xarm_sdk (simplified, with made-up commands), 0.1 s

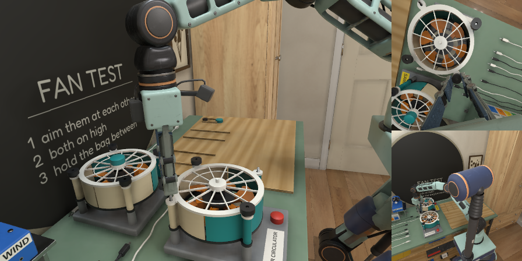R 538 368 178, 0 0 -100, -57 82 0, 25. Base. Camera 322 748 442, 35 -87 -36, -94 -35 -6
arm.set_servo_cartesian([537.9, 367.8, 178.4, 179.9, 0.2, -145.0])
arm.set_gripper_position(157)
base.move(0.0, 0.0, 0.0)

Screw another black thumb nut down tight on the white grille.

arm.set_servo_cartesian([538.3, 367.5, 173.9, 179.7, -0.1, -145.0])
arm.set_gripper_position(5)
